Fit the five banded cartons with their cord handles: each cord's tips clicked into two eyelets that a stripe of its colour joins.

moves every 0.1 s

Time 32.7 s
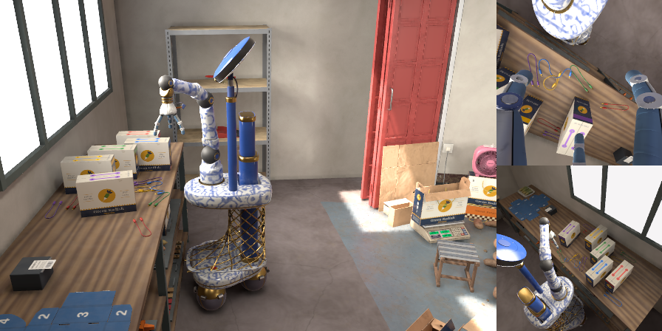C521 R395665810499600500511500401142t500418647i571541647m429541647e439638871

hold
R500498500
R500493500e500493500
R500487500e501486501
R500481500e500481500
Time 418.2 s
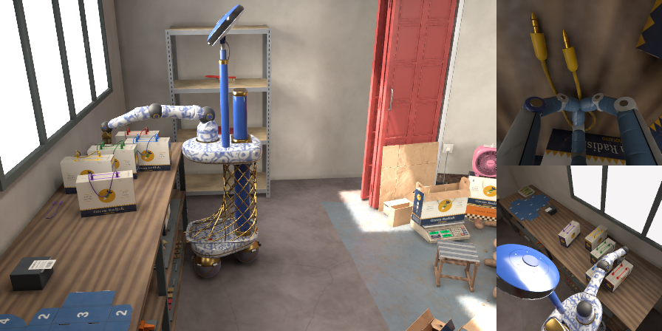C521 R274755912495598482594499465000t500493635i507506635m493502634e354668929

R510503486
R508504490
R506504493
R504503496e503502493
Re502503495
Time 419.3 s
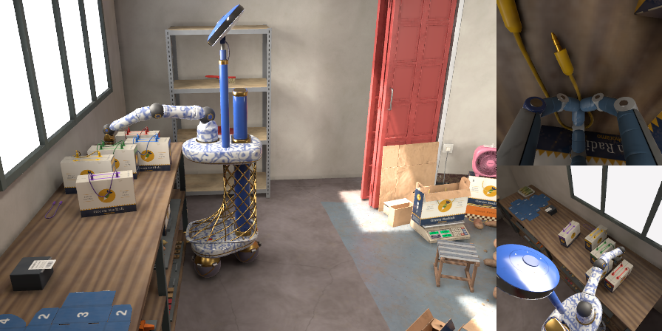C521 R278757907495598483594499465000t500493635i507506635m493502634e357667924

Rt500494498i504501497m496504498
Rt500490498i508503498m491506499
Rt500490499i509504499m491507500
Ri506503501
hold
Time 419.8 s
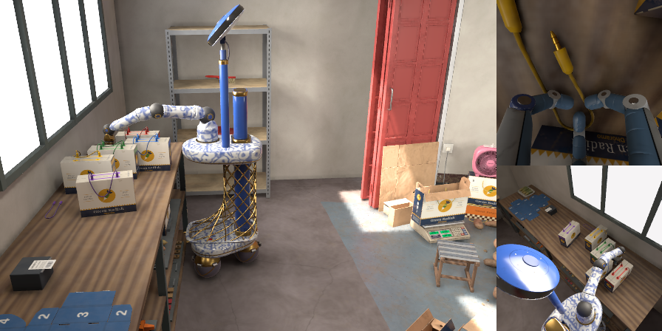C521 R278757907495598483594499465019t500482632i515509632m485509632e357667924

Rm499500500
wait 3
R500498500
R500495500
R500489500
R500484501
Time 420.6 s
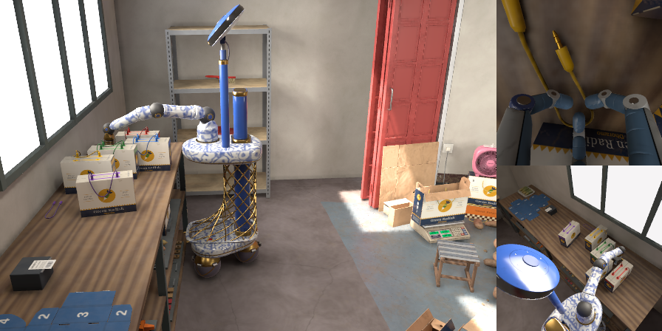C521 R278755907495598483594499465020t500482632i515509633m484509632e357666924

R499480503501501499500
R497479506501503498500
R495485509500505497500
R495493512500507497500
R495497512500507497500
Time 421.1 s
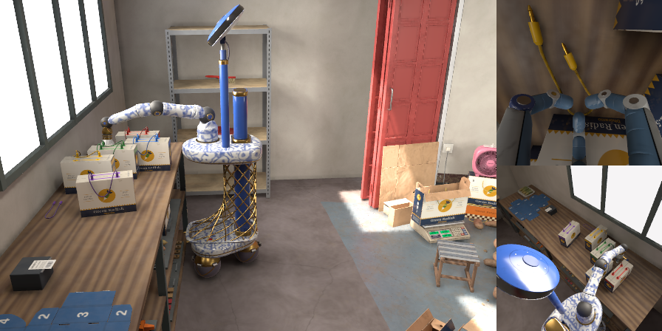C521 R276747911497599484591496458020t500482632i515509633m484509632e356664928

R495497512501507497500
R496497510501506497500
R497498508500504498500
R498499504500502499500
hold
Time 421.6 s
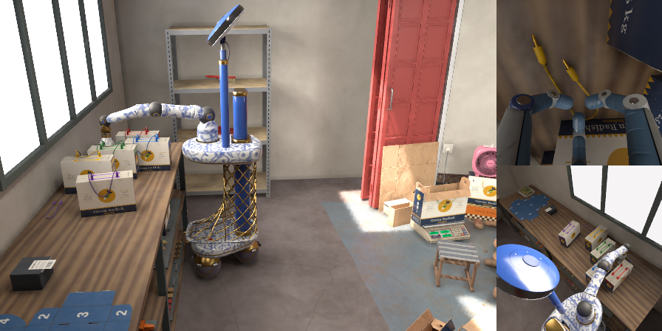C521 R274745915500599484586492450020t500482632i515509633m484509632e354667932

hold
R500504500500498500500
R500510501501496501500
R500517501502494502500
R500521500502492503500
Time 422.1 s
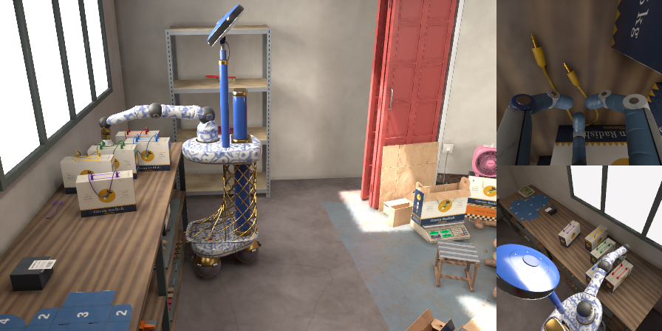C521 R274750916499599486589494455020t500482632i515509633m484509632e353669931

R500520500501494503500
R500516500501496501500
R500510500
R500505501
R500502501
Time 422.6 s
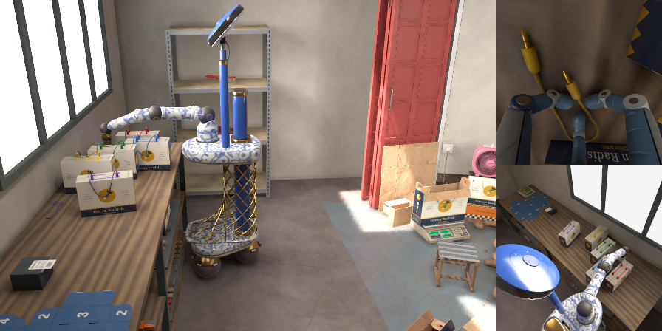C521 R274757916498599488592497461020t500482632i515509633m484509632e353673931

hold
R500500500
hold
hold
R500501500
R500502500
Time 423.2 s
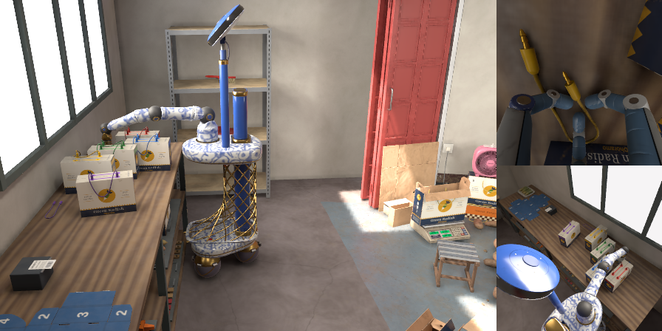C521 R274758916498599488592497461020t500482632i515509633m484509632e353673931

hold
hold
R500501499t500505500i496498500m504498500
hold
R500501499
Rt500504500i496498500m504498500
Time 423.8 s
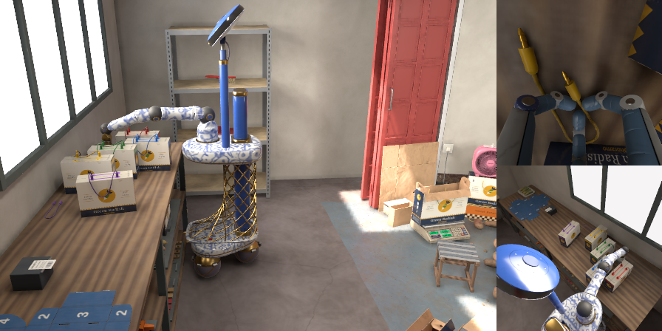C521 R274758916498599488592497461011t500487632i512507632m488507632e353673931

Rt500504501i497498501m504498501
R500501500i497498501
Rt500504500i497498501m504498500
Rt500505500i496497500m505497499
Rt500505500i496497500m505497499
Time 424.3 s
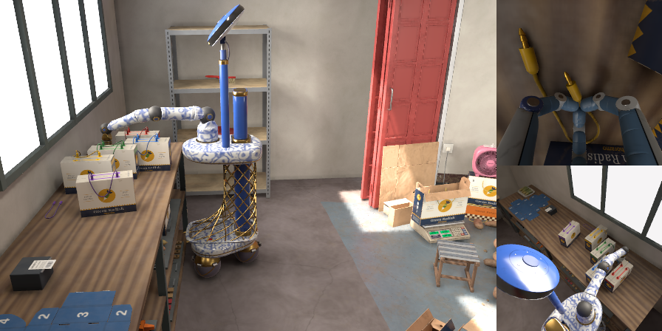C521 R274758916498599488592497461002t500491633i508506633m493504633e353673931

Rt500501500i500499500m505497500
Rt500500499m505497499
Rt500503498i498498498m503498498
R500499500t500506497i494496496m504497496
R500495500t500508495i491495494m507496493
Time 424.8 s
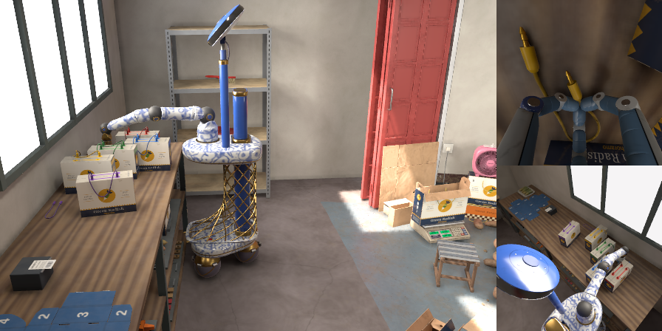C521 R274757915498599488592497461001t500492634i509506634m494503634e353673931

R500492500t500508495i491494493m508495493
R501491500t500506496i492495494m507496494
R500487500t500504497i494496496m505498496
R500481500t500504498i495496497m504498497
R500479501e504489497
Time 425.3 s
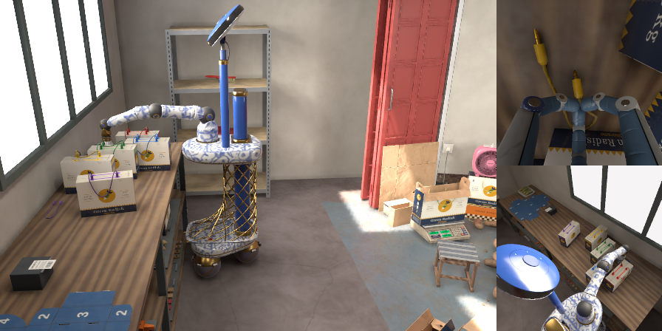C521 R274750915498599488592497461001t500492634i508506634m494503633e354669931

R501480500e505490497
R500485499t500504497
R500490500500500500500
R500495501
hold
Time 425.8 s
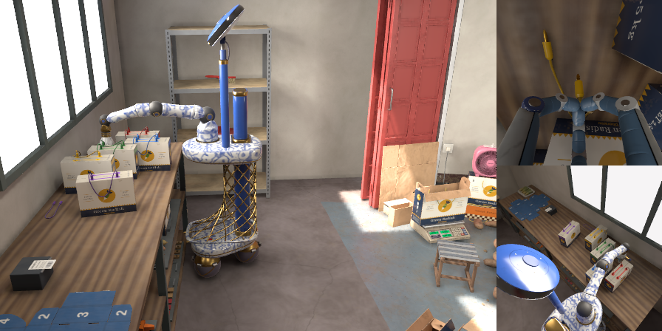C521 R274744915498599488592497461000t500492634i508506634m494503633e355665930

hold
hold
hold
R500496500
R500491500500500501500
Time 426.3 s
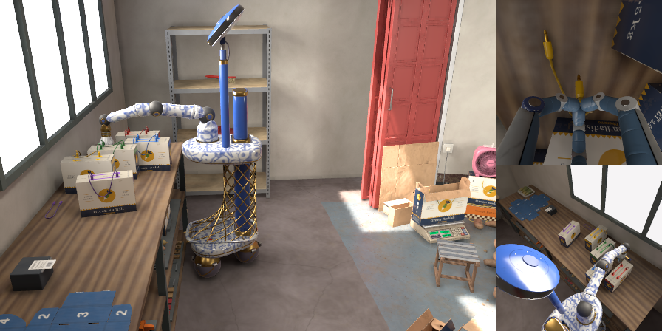C521 R274743915498599488592497461000t500492634i508506634m494503633e355665930

R500483500501500502500
R501477500501500502500
R501469500501499503500
R501462500501499504500
R501453500502500504500
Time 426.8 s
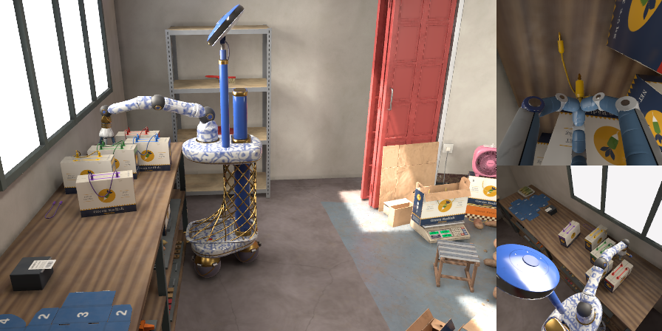C521 R274726915492599489592504462000t500492634i508506634m494503633e359655929

R501446500502500505500e514475496
R501441500501500507500m505498497e517472496
R501437500500502508500e520470499
R501435501499504510500m504498497
R501436501498505511500i494496496
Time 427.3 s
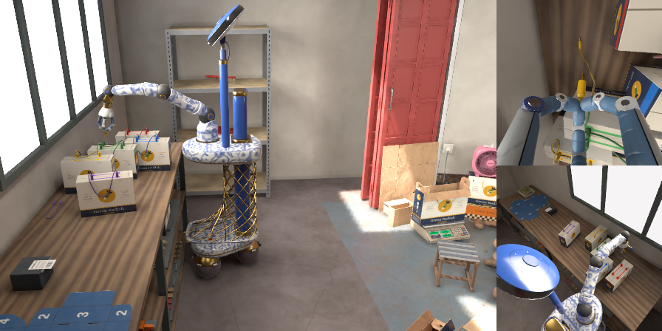C521 R274692915476596490589518458000t500492634i508506634m494503633e369638928

R502436500496507512500i495496496
R502436500494509514500e528470502
R502436501492510515500e530471502
R502436501490510516500e530472505
R501436501489511516500e530474507
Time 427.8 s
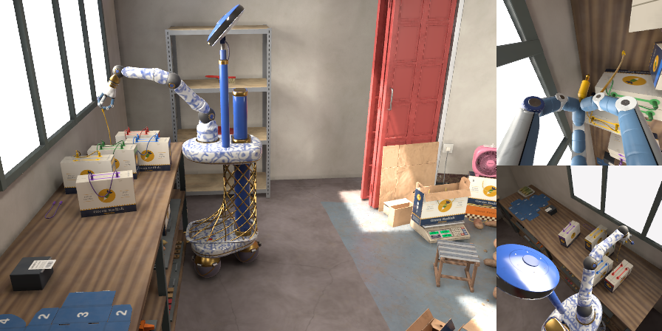C521 R274656915448584484572534440000t500492634i508506634m494502633e385621929

R501437501487511516500e529478508
R502439502487510515500t500505496i494495495m505498496e527481508
R502441504487510514500i493495495m506498496e524484509
R503448510487510512500t500506496i492495494m506497495e520486510
R505455516488510509500i492494494m507497495e518489510
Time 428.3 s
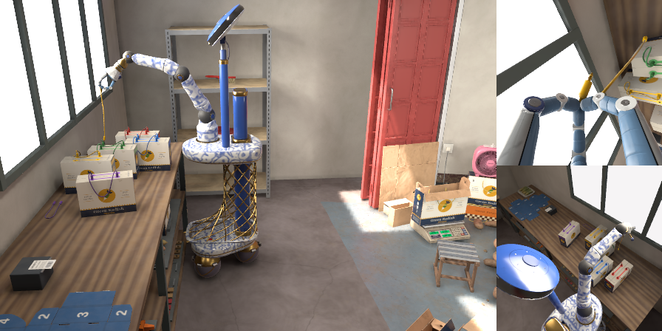C521 R275624919425563479550532419000t500492634i508506634m494502633e398611934

R508464523490510505500t500507495i491494493m508497494
R509472529492510502500
R510480534493510499500t500505496i493495495m506498496
R511488536495510497500t500504497i495496496m504499497
R512495536497510495500
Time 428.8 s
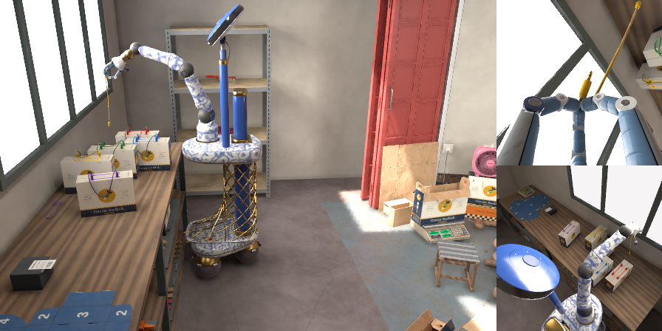C521 R280612936421560486533521408000t500492634i508506634m494502633e404607941

R511500535499509494500
R509503530499507494500i494495496m505498497e498500503
R507503524499506495500i495496496m504499497
R505502516500504496500
R503501511501503497500
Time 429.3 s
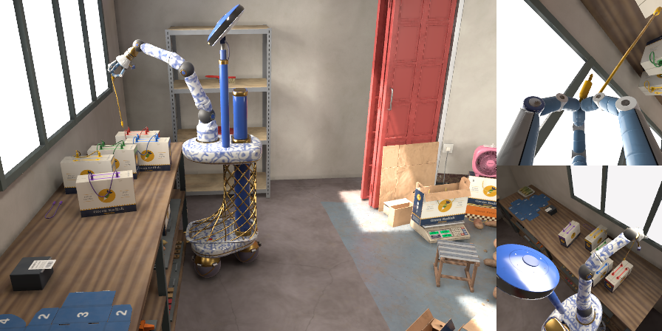C521 R285613950426566493524517404000t500492633i508506634m494502633e404606943

R502501505
hold
hold
hold
hold
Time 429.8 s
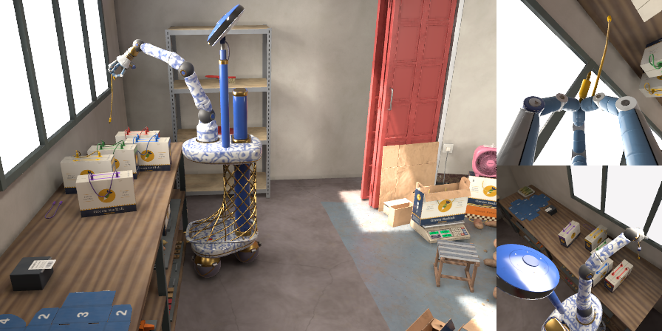C521 R285613950426567494523517404000t500492633i508506634m494502633e404606943

R500500500
B500502500
B500506500
B500511500
B500517500
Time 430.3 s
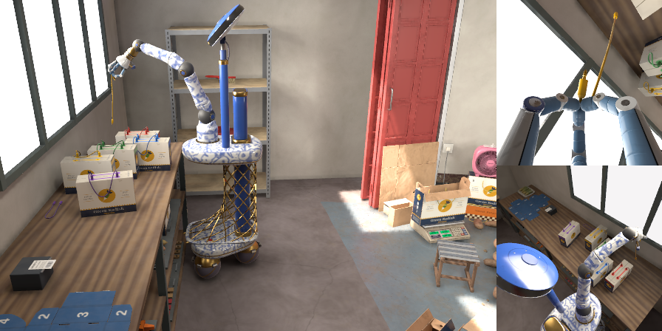C521 R285614947426567494523517404000t500492633i508506634m494502633e404606941

B500522500
B500526499
B500530499
B500534500
B499538500
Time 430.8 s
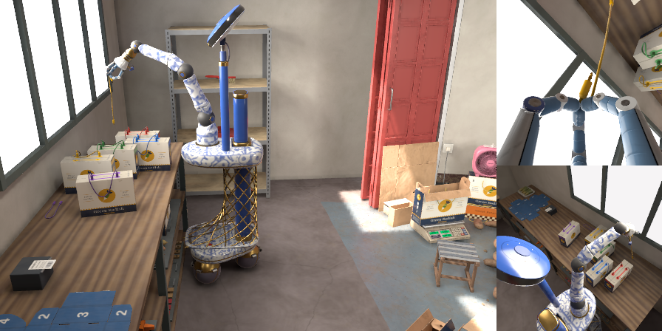C521 R286614931426567494523517404000t500492633i508506634m494502633e405606925

B499542500
B500544499
B500546499
B500549499
B500550500
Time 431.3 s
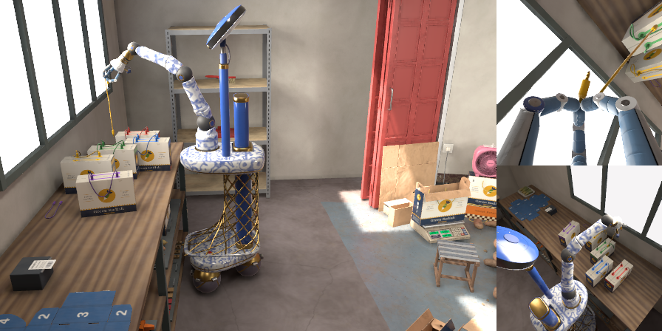C521 R288613906426567495523517404000t500492633i508506634m494502633e407606901

B500551500
B500552500
B500552499
B499551499
B499550499
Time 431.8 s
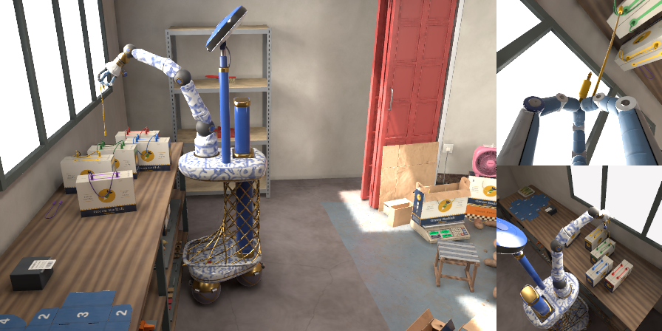C521 R289614880426567495522517404000t500492633i508506634m494502633e408606872

B500549500
B500547500
B500544499
B500541499
B500537500
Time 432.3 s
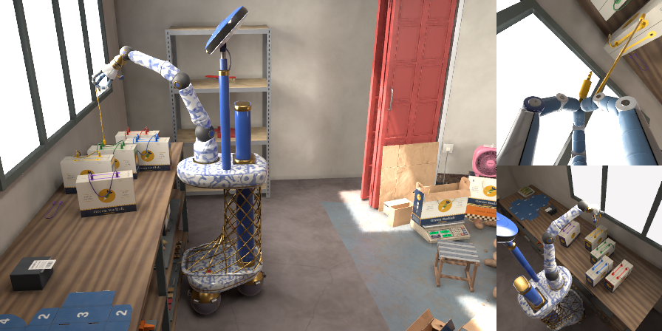C521 R291613854426567495522517404000t500492633i508506634m494502633e410606847

B500533500
B500530500
B500526500
B500521500
B500515499
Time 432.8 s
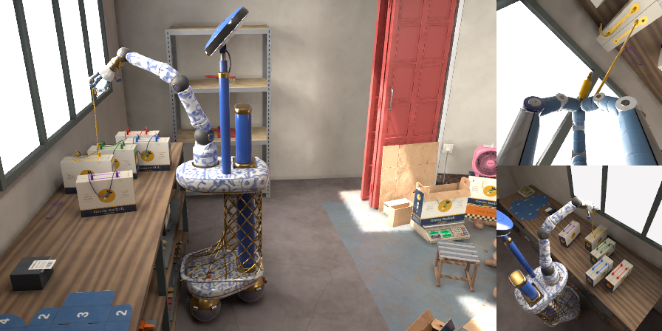C521 R291614839426567495522517404000t500492633i508506634m494502633e410606832

B499510499
B499506500
hold
hold
hold
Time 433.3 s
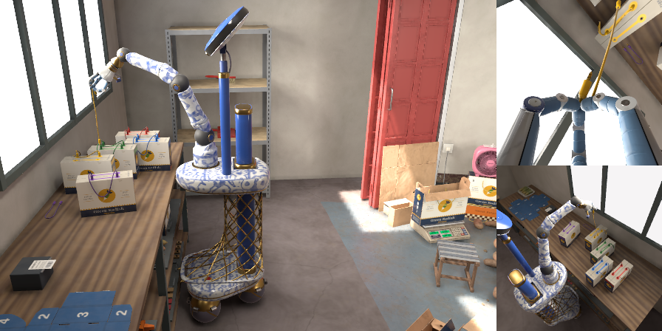C521 R292614837426567495522517404000t500492633i508506634m494502633e411606829

hold
hold
hold
hold
hold
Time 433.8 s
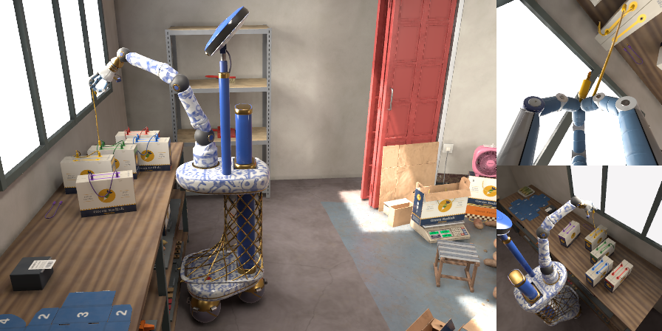C521 R292614837426567495522517404000t500492633i508506634m494502633e411606829

hold
hold
hold
hold
hold
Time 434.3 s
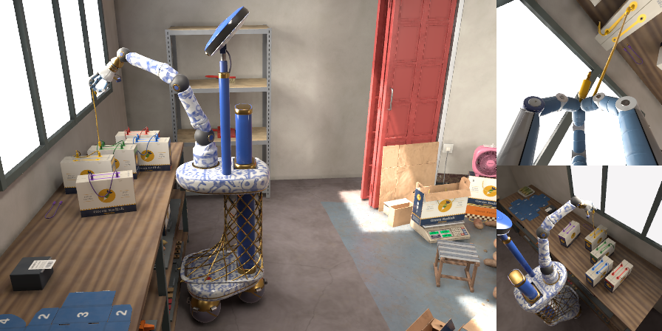C521 R292614837426567495522517404000t500492633i508506634m494502633e411606829

hold
hold
hold
hold
hold
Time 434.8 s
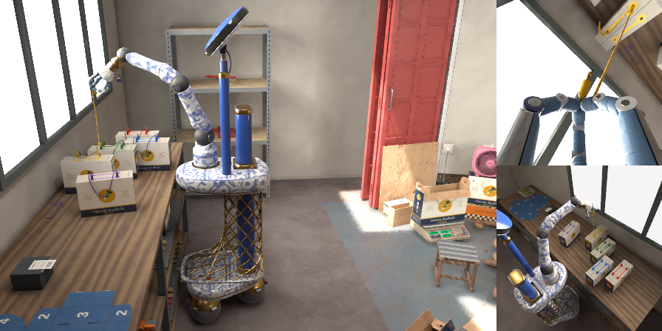C521 R292614837426567495522517404000t500492633i508506634m494502633e411606829

hold
hold
hold
hold
hold
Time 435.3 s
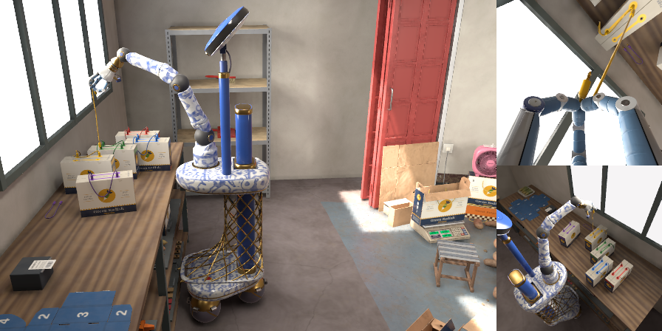C521 R292614837426567495522517404000t500492633i508506634m494502633e411606829

hold
hold
hold
hold
hold
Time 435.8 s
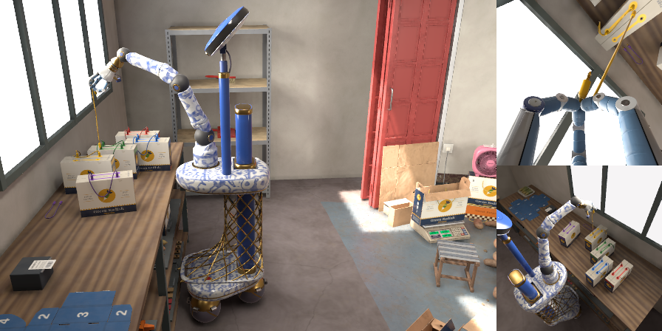C521 R292614837426567495522517404000t500492633i508506634m494502633e411606829

hold
hold
hold
hold
hold
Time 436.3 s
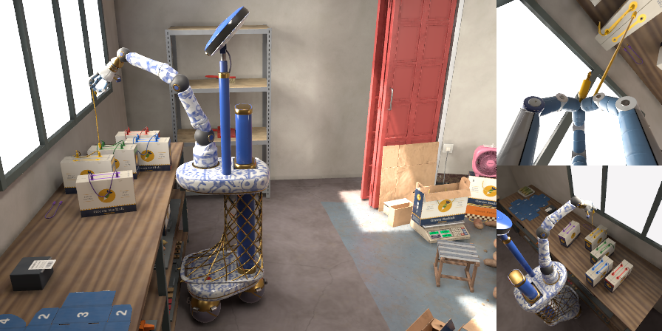C521 R292614837426567495522517404000t500492633i508506634m494502633e411606829

hold
hold
hold
R500501499
R500502497500500499500
R499505494499500499500
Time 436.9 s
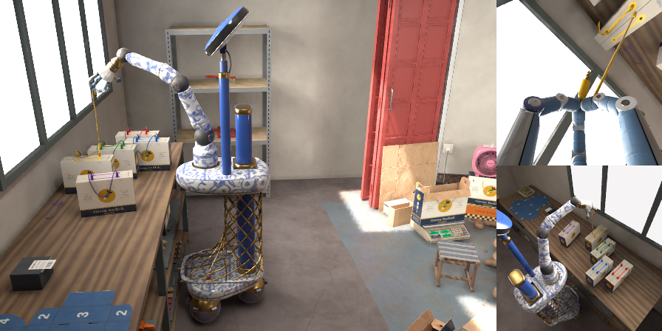C521 R292614837426567495522517404000t500492633i508506634m494502633e411607829

R497508492497501498500
R493513492493504498500
R488517492490508498500
R483521493487512499500
R479524494484515499500
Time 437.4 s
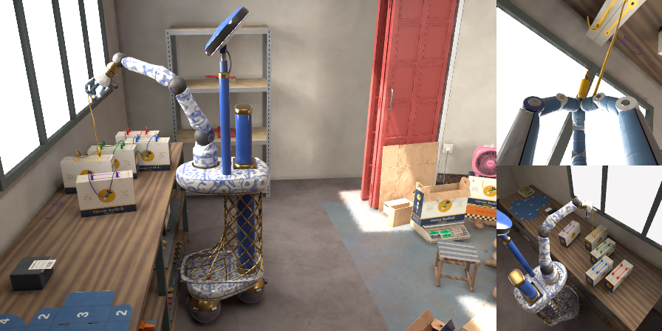C521 R287622832428569493511502401000t500492633i508506634m494502633e407609826

R478527494482516499500
R478530494482516498500i494495496m505498497
R479533493484514497500t500505496i493495495m505498496e482513487
R481537492486513496500m506497496e482515487
R484541489489511495500m505498496e484515488
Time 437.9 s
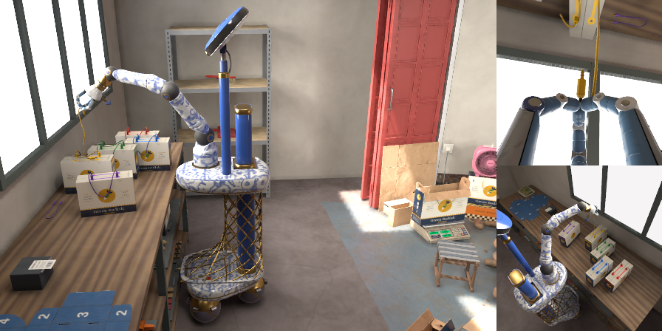C521 R275640829429570492482471406000t500492633i508506634m494502633e397615820

R486543487491509494500t500504497i495496496m504499497e484516489
R487545485493507493500e483517488
R488546483495505493500e482519488
R489544480497504493500
R488542480499504493500
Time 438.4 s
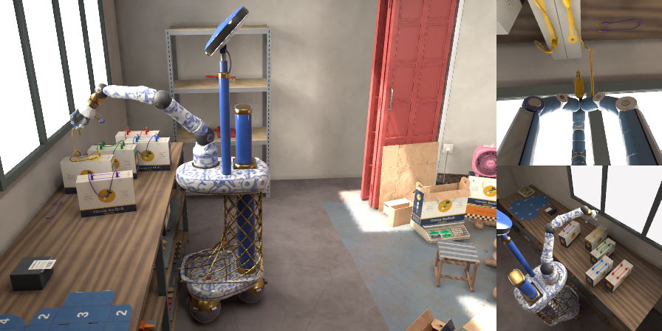C521 R268665820437577492466463413000t500492633i508506634m494502633e388626813

R487540485501503493500
R485537491502503494500
R483532500503503495500
R483529507503502496500
R485523512503502497500
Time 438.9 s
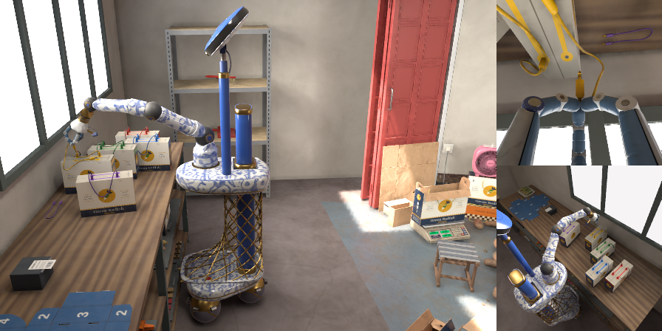C521 R259685817445584498457471414000t500492633i508506634m494502633e375640813

R487518513502502498500
R491511510501501499500
R494506506
R498502502
R499501501
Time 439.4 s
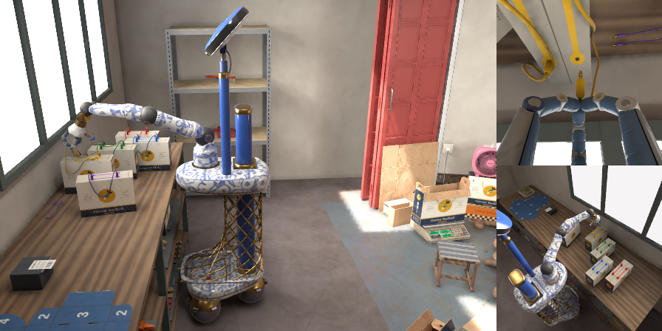C521 R255691822448585501455473415000t500492633i508506634m494502633e369646817

hold
hold
R501499500
hold
hold
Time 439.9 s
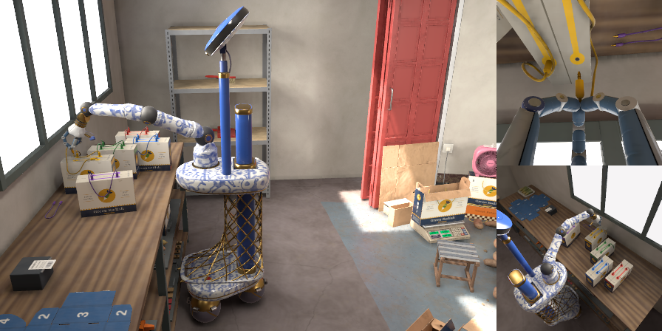C521 R255691822447585501455473415000t500492633i508506634m494502633e369646817

hold
hold
hold
hold
hold
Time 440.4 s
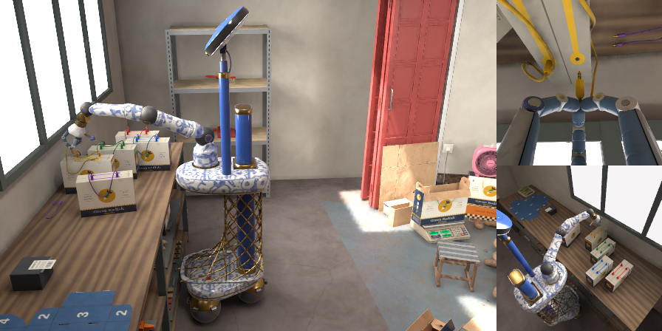C521 R255691822447585501455473415000t500492633i508506634m494502633e369646817

hold
hold
hold
hold
hold
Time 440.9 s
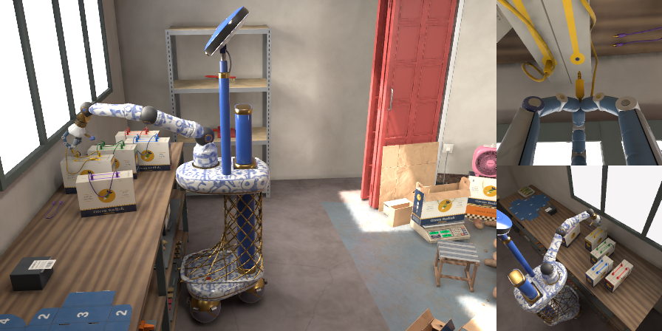C521 R255691822447585501455473415000t500492633i508506634m494502633e369646817

hold
hold
hold
hold
hold
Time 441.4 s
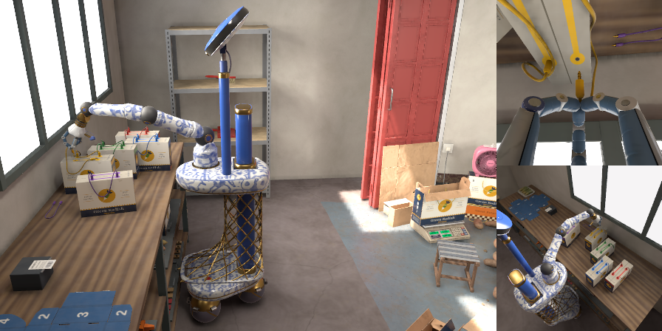C521 R255691822447585501455473415000t500492633i508506634m494502633e369646817

hold
hold
hold
R500503501
R501507501
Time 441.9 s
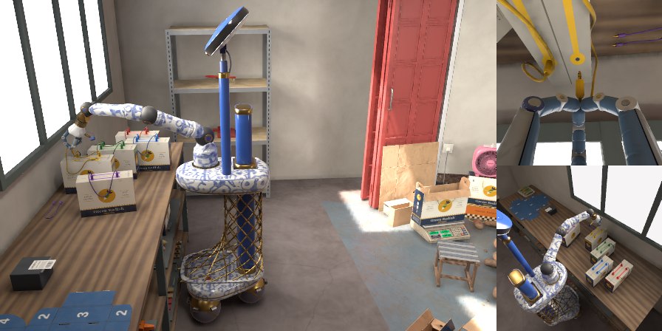C521 R255692822447585501455473415000t500492633i508506634m494502633e369646817

R502511501e502503493
R503513501
R501512501
R498508502
R496506501
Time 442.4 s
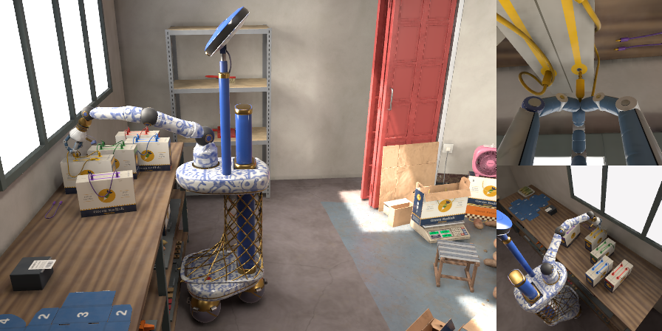C521 R255698823447585501455473415000t500492633i508506634m494502633e369647814

R496505500
R497503500
R498502500
R500501500
R503500500
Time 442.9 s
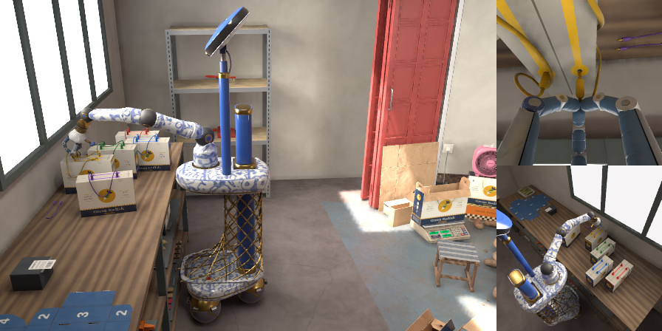C521 R254700823447585501455473415000t500492633i508506634m494502633e368649815

R506500500
R507501501
R506501501
R505501500
hold
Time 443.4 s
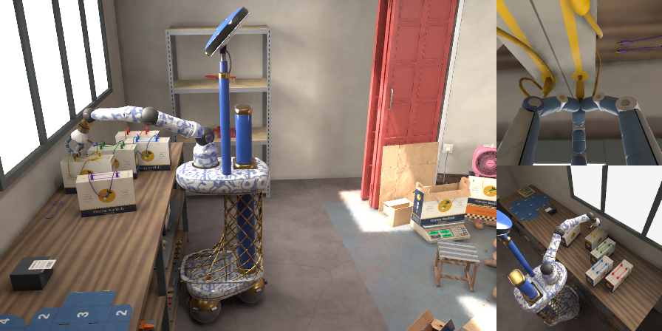C521 R257700823447585501455473415000t500493633i508506634m494502632e371646813

Ri494495496m505498497
Rt500505497
Ri493495495m506497496
Rt500507495i491493493m508496494
R500503500t500511492i486490488m513493489
R500505500t500514489i482488483m517491484
